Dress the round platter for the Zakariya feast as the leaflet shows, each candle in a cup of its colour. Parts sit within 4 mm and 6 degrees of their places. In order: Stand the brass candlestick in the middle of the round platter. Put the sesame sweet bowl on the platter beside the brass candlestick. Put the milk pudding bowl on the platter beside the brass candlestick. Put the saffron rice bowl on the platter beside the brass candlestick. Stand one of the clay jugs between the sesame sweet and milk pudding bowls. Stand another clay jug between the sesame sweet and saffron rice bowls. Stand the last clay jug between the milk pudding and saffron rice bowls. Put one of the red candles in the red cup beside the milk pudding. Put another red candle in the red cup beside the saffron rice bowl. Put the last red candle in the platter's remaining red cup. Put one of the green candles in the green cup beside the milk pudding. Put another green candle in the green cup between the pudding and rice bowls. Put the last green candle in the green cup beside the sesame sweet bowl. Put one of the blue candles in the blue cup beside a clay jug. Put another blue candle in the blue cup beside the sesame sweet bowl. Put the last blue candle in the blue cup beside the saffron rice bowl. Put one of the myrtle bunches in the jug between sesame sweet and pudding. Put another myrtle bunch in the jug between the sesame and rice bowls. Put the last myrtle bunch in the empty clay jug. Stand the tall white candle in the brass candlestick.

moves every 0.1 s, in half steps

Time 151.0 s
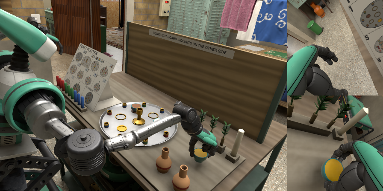C527 R566638410500600500598500519048t515515624i524577625m505577625r490540560l479540554e467600358 L363605589499600499438499422067t515494625i524412626m506412625r490460566l478461560e278589528

R434464529500482498500
R421476537500480498500r500501497l500500498
R409488545500474500500
R404498553500468500500
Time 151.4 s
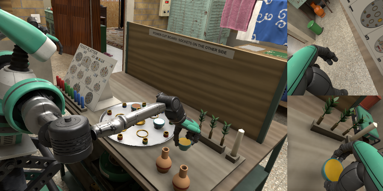C527 R549632420501600500593500536048t515515624i524577625m505577625r490541557l479541552e460585353 L363605589499600499438499422067t515494625i524412626m506412625r490460566l478461560e278589528

R402502554500464500500t502538489r499501499l500501499
R404502555502464500500
R408502553502462500500
R410504552500460500500r500502499
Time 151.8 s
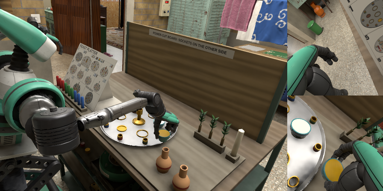C527 R529633432501600500580499560048t515515624i524577625m505577625r490542556l478542551e453578350 L363605589499600499438499422067t515494625i524412626m506412625r490460566l478461560e278589528

R408504551500460502500
R406502551500462502500
R406502553500464500500
R406502555500466500500e533538508
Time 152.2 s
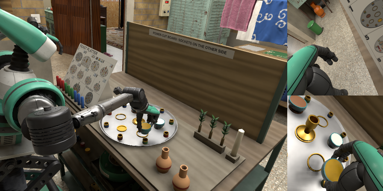C527 R509633445501600499561500579048t515515624i524577625m505577625r490543556l478542551e451577349 L363605589499600499438499422067t515494625i524412626m506412625r490460566l478461560e278589528

R404504555502468500500
R406506551502472500500
R413514546500478500500
R424522540500482502500
